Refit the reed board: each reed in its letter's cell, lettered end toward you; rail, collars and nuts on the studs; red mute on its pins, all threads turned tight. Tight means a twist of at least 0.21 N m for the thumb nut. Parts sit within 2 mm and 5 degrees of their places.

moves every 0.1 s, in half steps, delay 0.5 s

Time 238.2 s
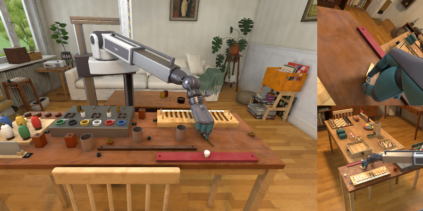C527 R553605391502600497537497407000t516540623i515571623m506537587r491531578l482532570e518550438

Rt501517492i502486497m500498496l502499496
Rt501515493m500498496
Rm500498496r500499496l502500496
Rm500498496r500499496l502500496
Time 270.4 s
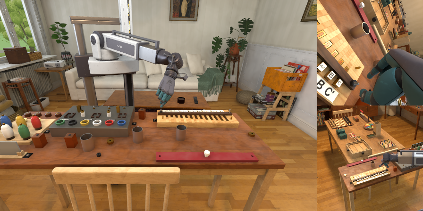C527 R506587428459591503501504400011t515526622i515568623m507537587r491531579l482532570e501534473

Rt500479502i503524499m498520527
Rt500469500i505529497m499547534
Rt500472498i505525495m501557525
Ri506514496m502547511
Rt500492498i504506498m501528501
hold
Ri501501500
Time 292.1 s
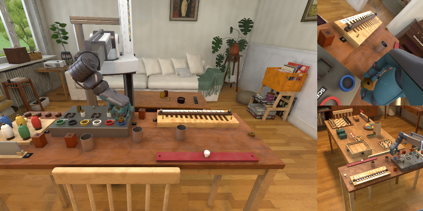C527 R466585392500600499599500514020t515529622i524563623m506565622r492529566l483531557e429531412

R587502584500442500500
R580504577502446500500
R558512555502462498500
R532522531502480498500
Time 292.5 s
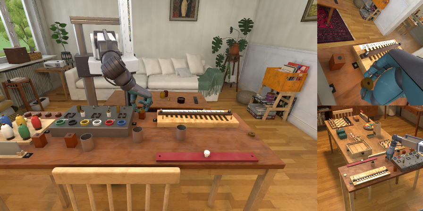C527 R485584410500600500583500556020t515529622i524563623m506565622r492528565l483531557e450530418

R513518513502492498500
Rt501508498i499495499m500497499
hold
R498500502500500500500
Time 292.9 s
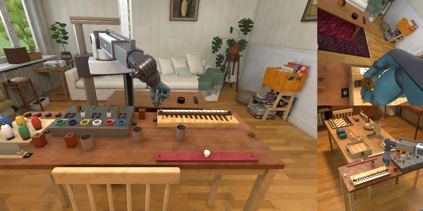C527 R503585427500600499554501584020t515529622i524563623m506565622r492528565l483531557e474530426

R496502502i499494499
R494506499498500498500
R492510497
R494510498
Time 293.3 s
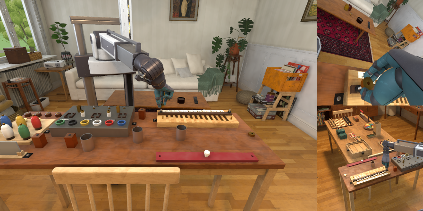C527 R506588429500600500549500587020t515529622i524563623m506565622r492528565l483531557e480533428

R498506500
R500504502
R500504504
R500504502
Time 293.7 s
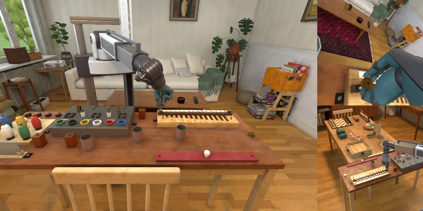C527 R505588429501600500549500587020t515529622i524563623m506565622r492528565l483531557e479534428

R498504502
R498506502
R498506502
hold
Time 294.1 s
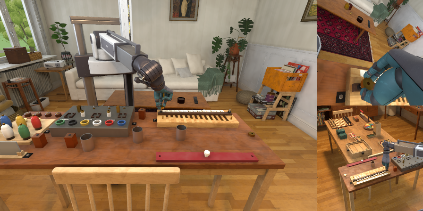C527 R505590429501600500549500587020t515529622i524563623m506565622r492528565l483531557e479535427

hold
hold
R498502500t502514495i499493498m500495498r500501499l500500502
R496504500500498502500t502518494i499491498m500493498
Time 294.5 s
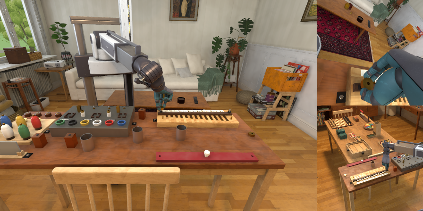C527 R505591429501600500549500587020t515529622i524562623m506565622r492528565l483531557e479536428

R496506502i499490497m500492497r500501498l501500501
R496504502502502500500t502518494l501500500
R496502502502516500500m499492497
R496502502500536500500t503520492i498489497m499491496
R498502504498570500500t504523491i497488497m499489496r499500498
R498502504498600500500t505525490i497487496m499488495
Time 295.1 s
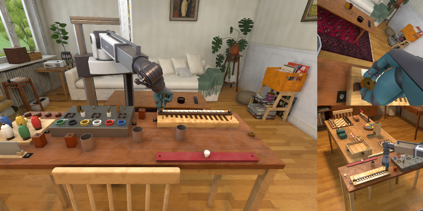C527 R505592429500600500549500587019t515530622i524563623m506565622r492529565l483531557e479537427

R496502504498616500500
R496502504498620500500
R496502504498620500500
R498500504498618498500
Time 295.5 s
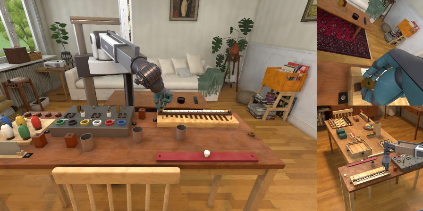C527 R505592429500600500559500581019t514530622i524562622m506565622r492529564l483531557e476537429

R496500504498610498500
R496500504498602500500
R498500504498598502500t505521491i497483495m500485494
R498500504498598502500
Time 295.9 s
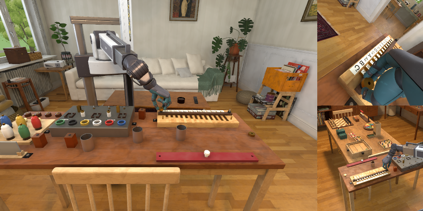C527 R505592429499600500599501514018t513531621i524562623m505566622r492529564l483531557e464537446

R498500504498598500500
R498502504498606502500
R498500502498616502500
R498500502498618502500t501520492i497481495
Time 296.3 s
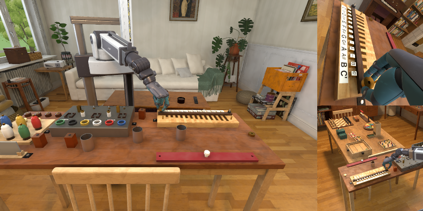C527 R505592429500600501578501437018t515532621i524564623m505567623r492529564l483531557e464536466

R498500502500620502500
R498500502500620502500
R498502504502620502500t499522491i498483495m500488495
R498500504502620502500
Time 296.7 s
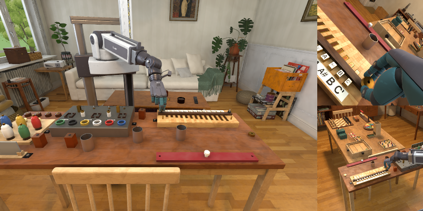C527 R506593429501600501515501401018t517532621i524565623m506566622r492529564l483531557e477537476

R498500504502608502500
R498500504502566502500
hold
Rt501524490i496486496
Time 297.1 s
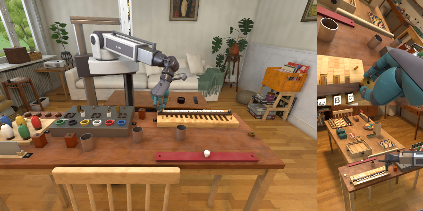C527 R506592428501600499433501425018t517531622i524563623m506564622r492529564l483531557e499537471

hold
R500500504t501517494i497490497m499492497r500500499
R498500502t500505498i500496499m500498499l500500501
R498500502500496500500t500499500i501499500m501500500r499500500l499500500
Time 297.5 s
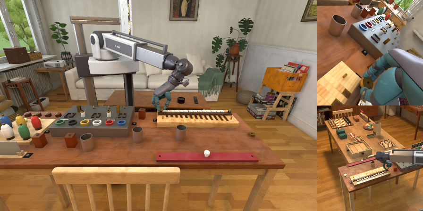C527 R506592428501600499401500488018t515530622i525562623m507565622r492529564l483531557e511537455

R498500502500486500500t500499500i501500500m500501500r499500500l501500500
R498500502500468500500t500499500r500500499l501500500
R498502502500432500500i500501500m500501500r501500500l501500500
R500502502500400500500t499497500i500503500m500503500
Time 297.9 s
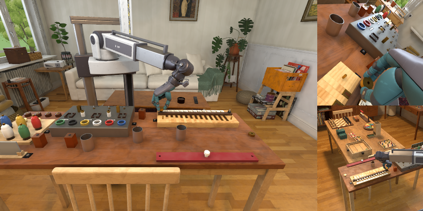C527 R506592428500600500401500489019t515530622i524563623m507565622r492529564l483531557e511537455

R500500504500386500500t499494500i500509500m500506500r500500503l500499504
R498498504500384500500i499510499m500506500r499499506l500500504
R498498504498384498500t499497500i498505499m499504500r499501509l500501507
R498500502498384498500m499501500l500501505
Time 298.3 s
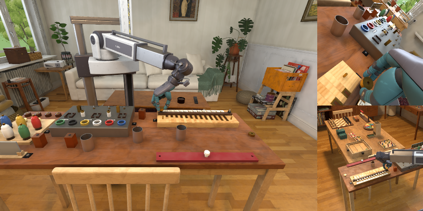C527 R506592428500600500403500478022t516528622i526564623m507566622r492529564l483531556e510537457

R498500504498382498500r500503507l500501509
R498498504498384498500m500499500r500502505l500501508
R496498502498392498500
R494498499498400498500
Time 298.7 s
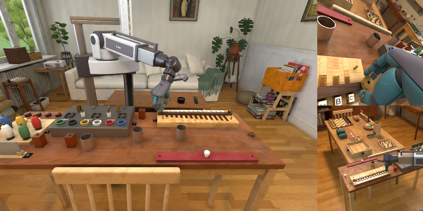C527 R506593429500600501447501416033t515523622i525571623m507572622r492529567l483530559e496537472

R496498500500402496500
R496498500500402496500
R496498498500396498500
R498498500500390498500
